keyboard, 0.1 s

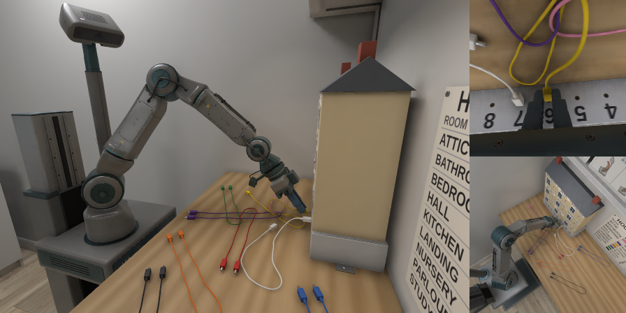R 199 345 650, 57 80 -18, 32 -1 95, 11. Base. Camera 1268, 0 26 96, 100 2 0

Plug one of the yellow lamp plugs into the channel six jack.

> d4 s2 x11
